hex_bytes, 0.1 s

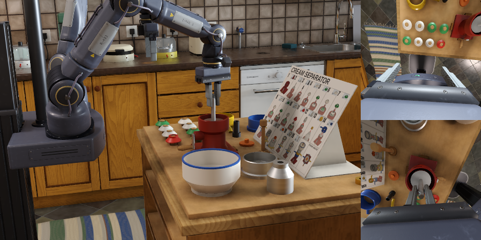R 97 355 1548, -1 100 0, -86 -1 -51, 18. L -117 221 1772, 0 100 0, 22 0 -98, 110. Base. Camera 1328, -1 26 97, 100 4 0

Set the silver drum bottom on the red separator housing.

800800800800800800C1A800800800800800800000800800800
